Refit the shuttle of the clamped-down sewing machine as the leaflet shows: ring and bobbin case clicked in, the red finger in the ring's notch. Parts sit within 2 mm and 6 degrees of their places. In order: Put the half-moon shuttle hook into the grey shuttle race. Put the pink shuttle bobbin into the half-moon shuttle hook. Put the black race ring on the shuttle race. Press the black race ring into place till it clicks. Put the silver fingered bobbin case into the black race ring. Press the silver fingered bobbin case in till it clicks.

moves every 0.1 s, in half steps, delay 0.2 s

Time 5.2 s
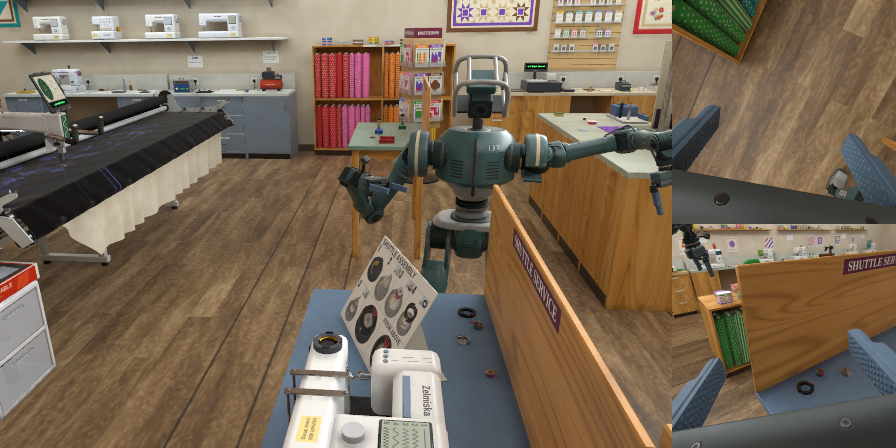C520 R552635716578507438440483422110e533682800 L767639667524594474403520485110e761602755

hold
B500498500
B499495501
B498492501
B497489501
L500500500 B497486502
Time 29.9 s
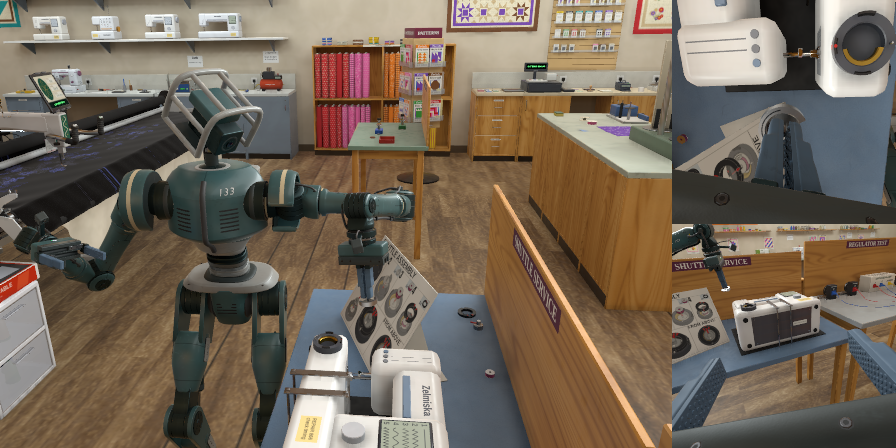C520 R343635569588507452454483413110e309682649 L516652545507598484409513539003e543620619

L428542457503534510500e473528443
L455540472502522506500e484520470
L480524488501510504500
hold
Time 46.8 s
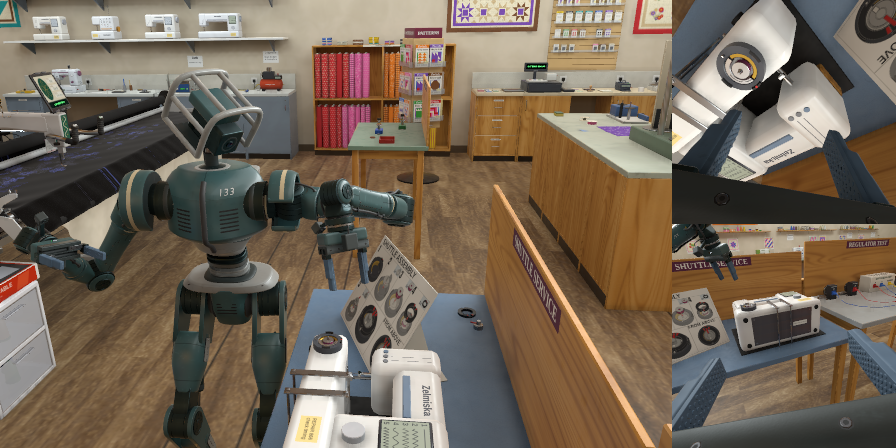C520 R343635569588507452454483413110e309682648 L511642546514595471584504554078e543619618

L584506597501450504500e487466627
L585506596501450504500e477474617
L586506597502450503500e471482609
L584504597502452503500
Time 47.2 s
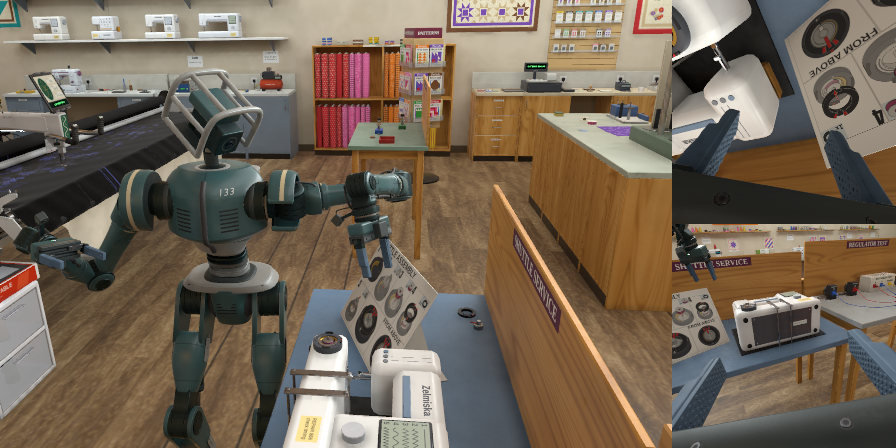C520 R343635569588507452454483413110e309682648 L526643564520595477564506577078e543610646

L582504596501452502500
L585504596501450502500
L586504597501450502500
L585504599502450503500e465496553
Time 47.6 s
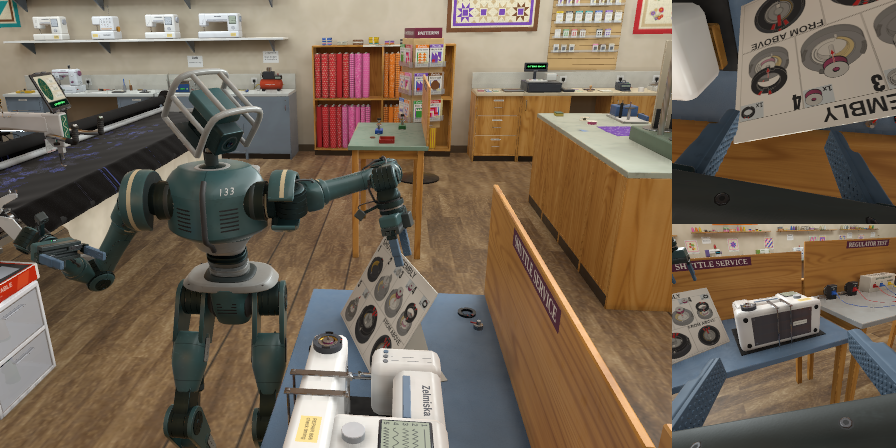C520 R343635569588507452454483413110e309682649 L546644587524596486528507596078e536607668

L584504597504450502500e471496541
L584504597504450502500e476498531
L582504598506450501500
L582504598507450499500
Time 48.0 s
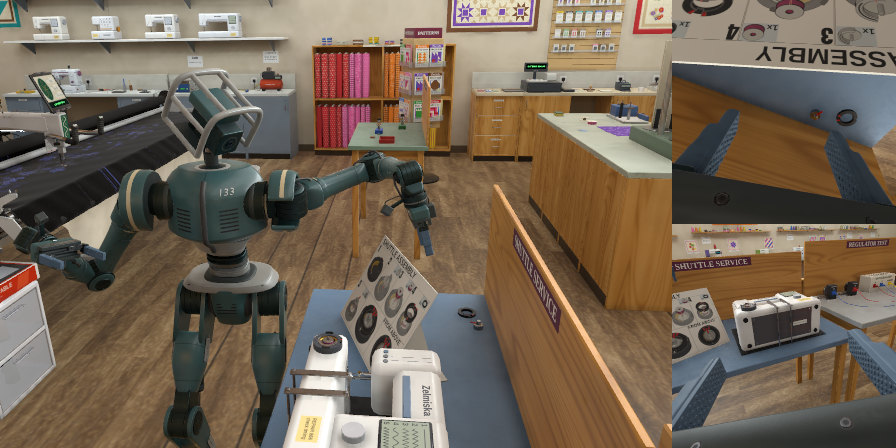C520 R343635569588507452454483413110e309682649 L564645608525597497491506599078e528605680

L583504600508448497500
L584506597508450497500e499492498
L584508597506450495500e505498493
L580520592508452494500e510500487
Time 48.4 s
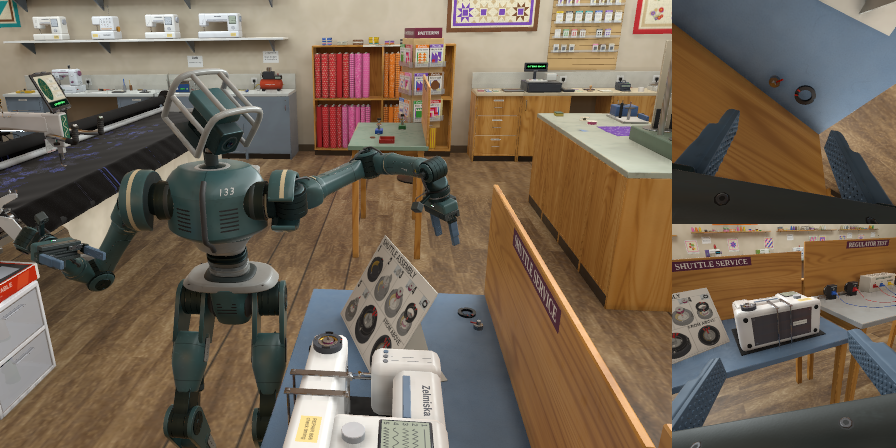C520 R343635569588507452454483413110e309682649 L582646629524597510455502589078e525603683

L573542587508456494500e513506485
L561570572508464494500e516520485
L547596550505474493500e517538489
L527614525503486495500e514542492
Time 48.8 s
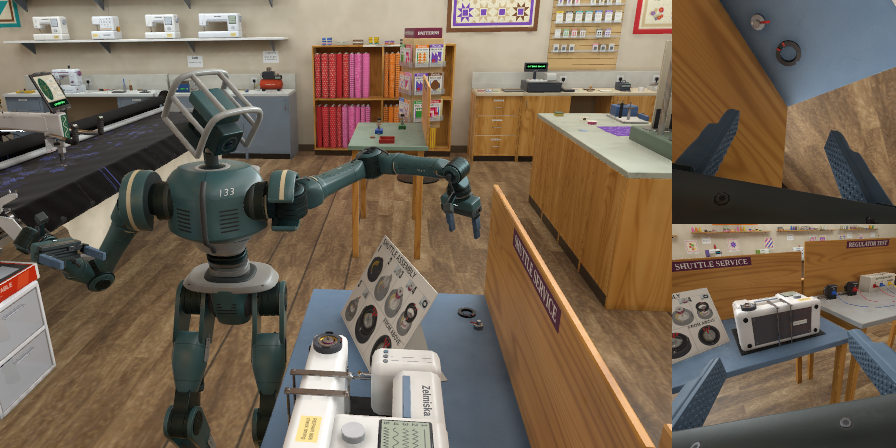C520 R343635569588507452454483413110e309683648 L598651649520595523427499568078e527603681

L512624509e511546494
L502624499e509544493
L500626497e511546489
Re501502502 L500624497e512550483
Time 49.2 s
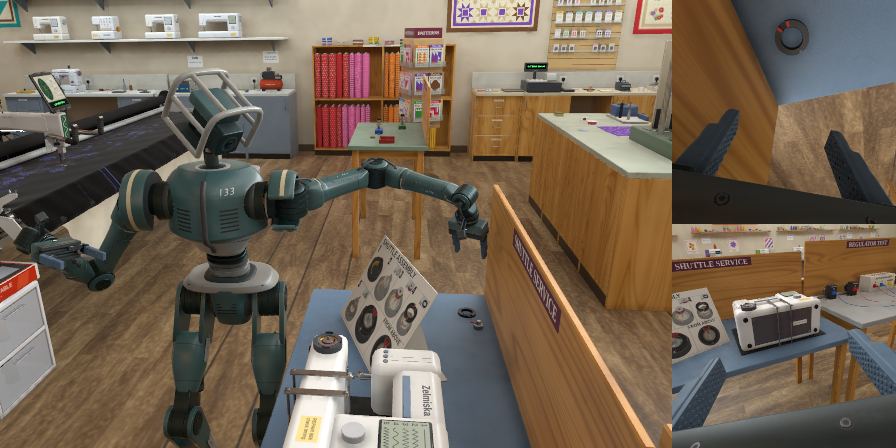C520 R343635569588507452454483413110e309682649 L604674657520594528419500558078e530611679

L500620497e513548477
Re500500500 L499604498e511546479
L499582498
L499552498
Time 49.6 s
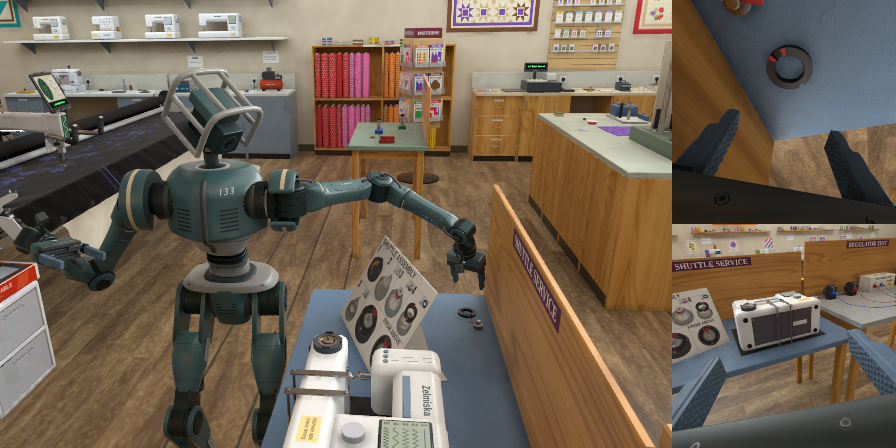C520 R343635569588507452454483413110e310682649 L605697657520594528419500559078e532622676

L500520500
hold
L500500500
hold
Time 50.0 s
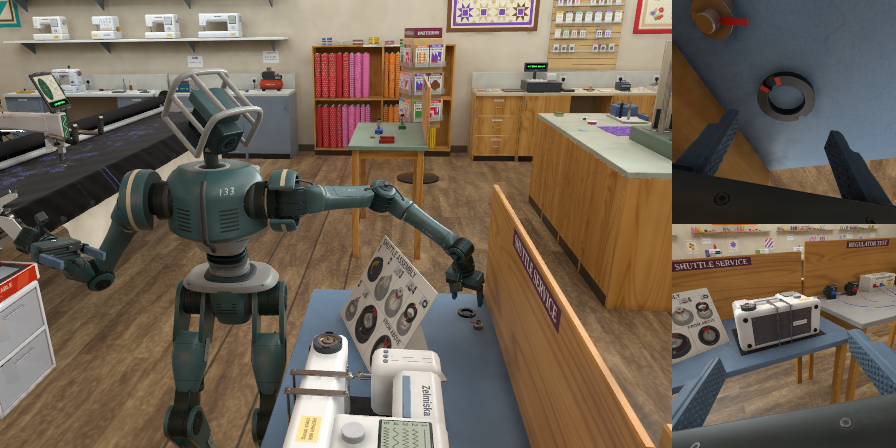C520 R343635569588507452454483413110e309682649 L604712657520594528419500559078e534627672

L500510500
L502528499498498501500
L502538496
L502536499497500500500
L500528500
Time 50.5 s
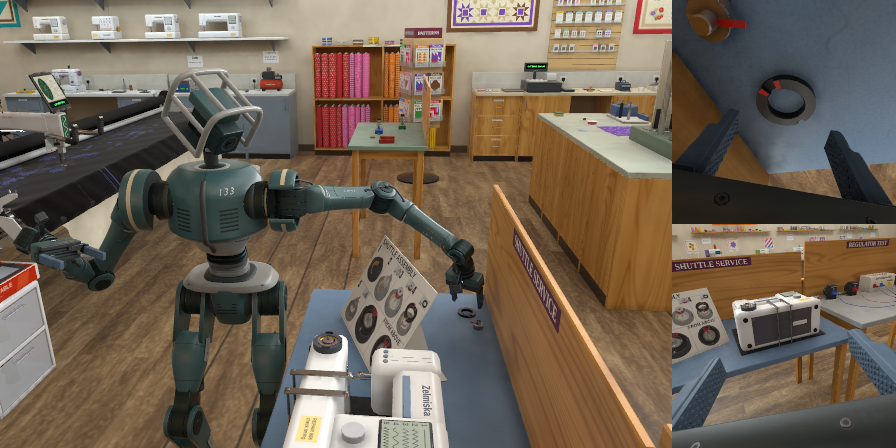C520 R343635569588507452454483413110e309682649 L604714657520594528419500559078e534628671

L500520500
L499512498
L500504500
hold
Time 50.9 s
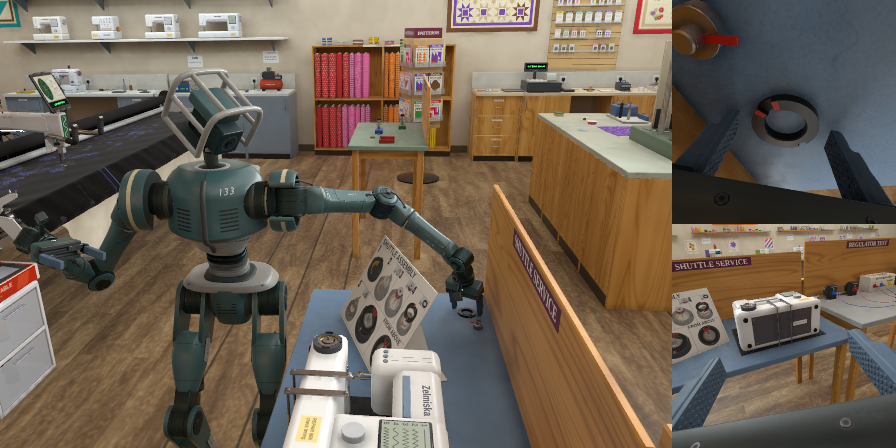C520 R343635569588507452454483413110e309682649 L605721656520594527419501558078e535632669

L500500500500500500460
L500500500500500500460
L500500500500500500460
L500500500500500500460
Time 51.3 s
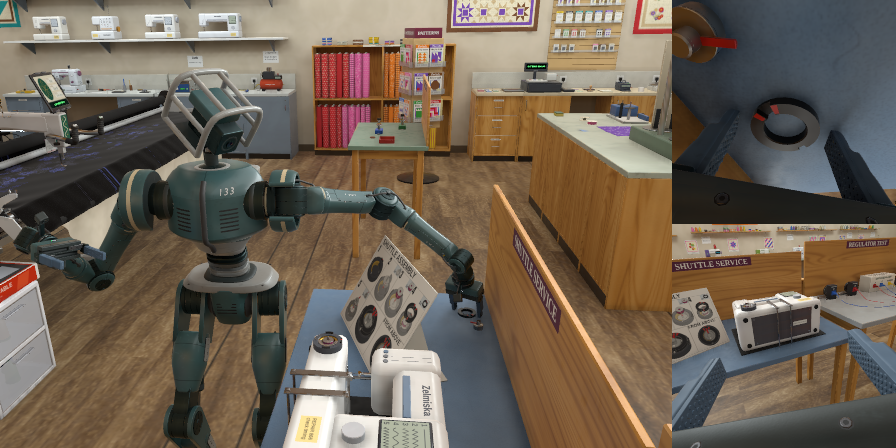C520 R343635569588507452454483413110e309682649 L605722656520594527419501558073e535632669

L500500500500500500460
L500500500500500500490
L500498500500500500490
L500492500500500500490e498500504
L500484500e496494508
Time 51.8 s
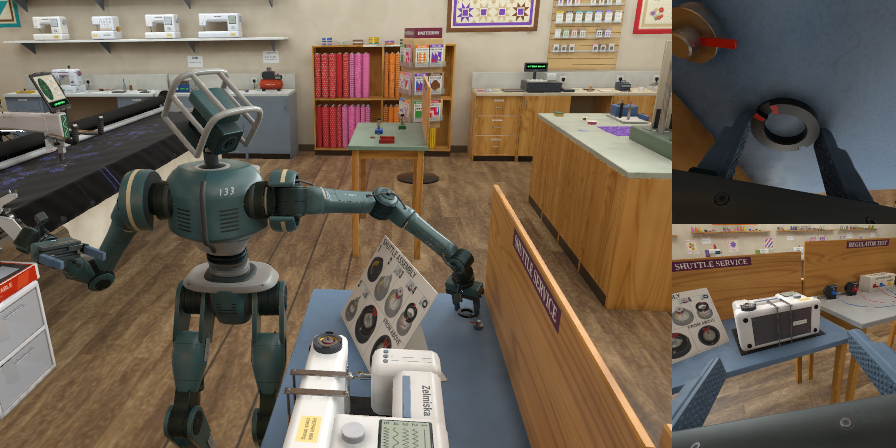C520 R343635569588507452454483413110e309682649 L605722656520594527419501558057e535632669

L500470500e497488512
L498460501
L500456500
L500460500
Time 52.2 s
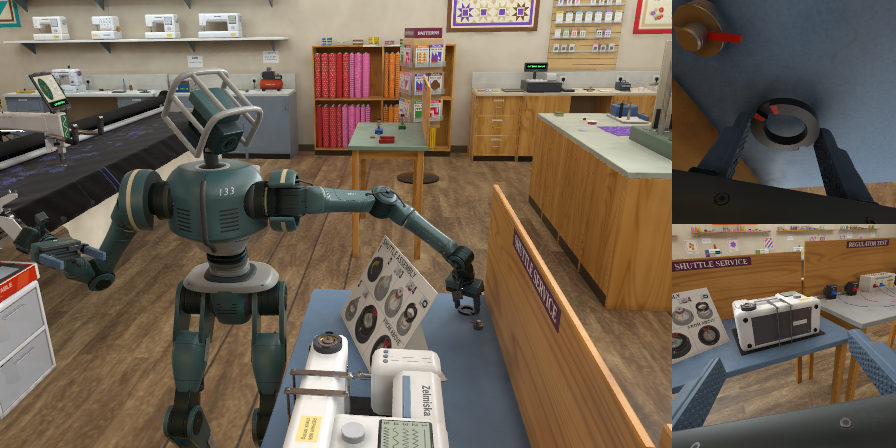C520 R343635569588507452454483413110e309682649 L605718656520594527419501558057e534631671

L500476500
hold
hold
L500500500
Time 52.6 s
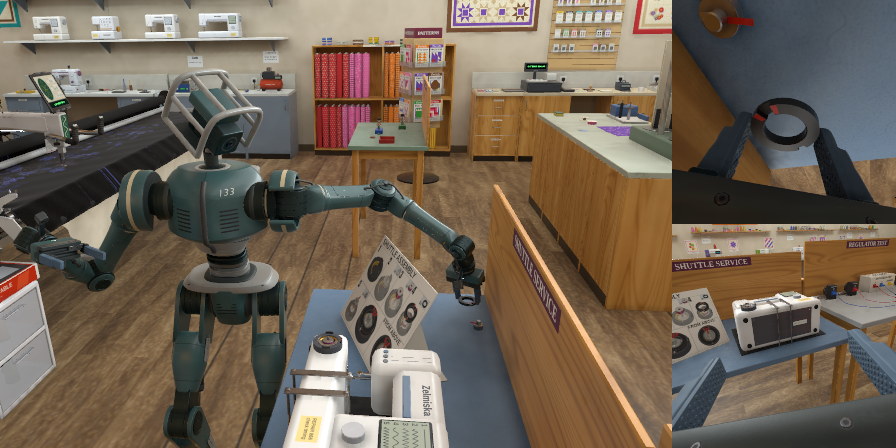C520 R343635569588507452454483413110e309682648 L605710656520594527419501558057e534626673

L500494500
L491472502
L481444502
L470414503e476456541
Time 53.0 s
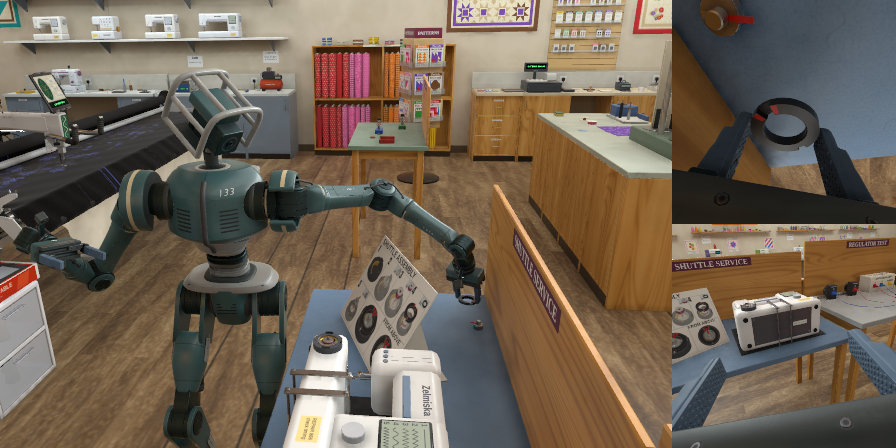C520 R343635569588507452454483413110e309682648 L605710656520594527419501558057e533626673

Re500498503 L464394503e467452546
L461384505501500502500e465446543
Re500500500 L461380505e466446537
L460380504e465448533
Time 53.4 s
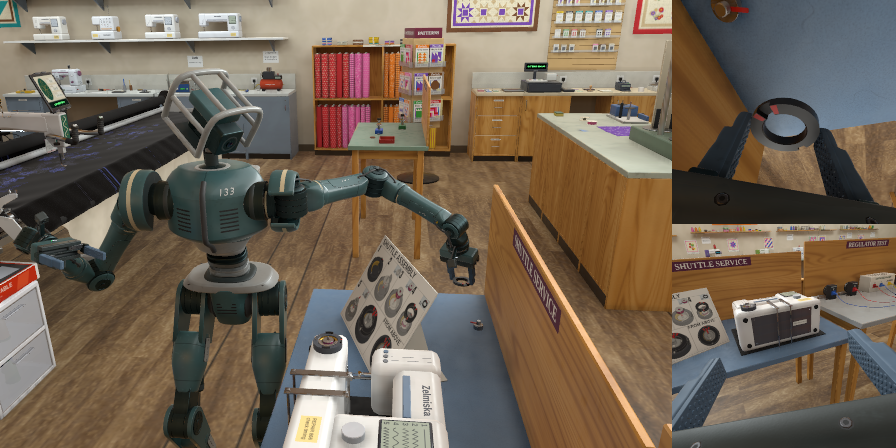C520 R343635569588507452454483413110e309682649 L598690657520594527419501558057e529617681

L460380504e465446527
L460382504e464454526
L457382500e467468523
L452390487496496498500e480510520
